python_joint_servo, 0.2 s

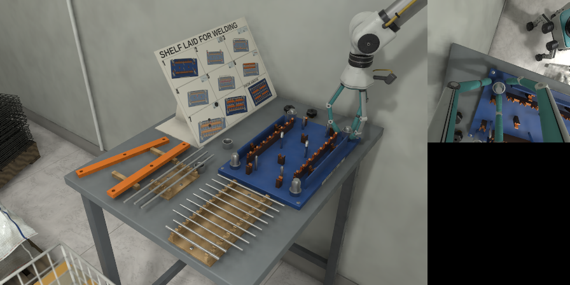R joints 52 127 -103 114 95 -41 -56, 51 -706 44, 0 0 -100, 79 61 0, 40, tips 0 -27 200, 23 13 199, -23 14 200. Torso joints 433. Base. Camera 468 233 640, -3 -84 -55, -100 5 -3
arm.servo_j([0.915, 2.209, -1.795, 1.984, 1.663, -0.724, -0.971])
arm.gripper.move(0.040)
arm.move_thumb(0.000, -0.027, 0.200)
arm.move_index(0.023, 0.013, 0.199)
arm.move_middle(-0.023, 0.014, 0.200)
torso.move(0.433)
base.move(0.000, 0.000, 0.000)

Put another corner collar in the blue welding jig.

arm.servo_j([0.929, 2.237, -1.759, 1.998, 1.678, -0.774, -0.973])
arm.move_thumb(0.000, -0.026, 0.200)
arm.move_index(0.024, 0.013, 0.199)
